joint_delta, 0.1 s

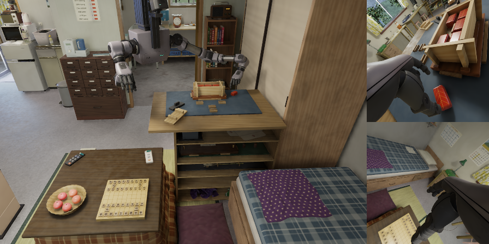R joints 58 26 95 27 -115 2, 593 -424 391, 0 0 -100, 100 0 0, 96, tips 15 -12 123, 26 105 124, 5 106 125, -16 106 122, -40 102 103. L joints 23 57 66 88 -99 -87, 429 584 100, 0 0 -100, -30 95 0, 51, tips 15 -1 124, 25 -91 126, 5 -43 74, -11 -40 66, -27 -38 59. Torso joints 782. Base. Camera 1811 -836 914, -72 46 -52, 54 84 -1

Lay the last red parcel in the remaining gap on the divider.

R500500500501500500500t500500500 L529469429453511461499t500499500i500501500m500500499r500500501l500500500 B500500500
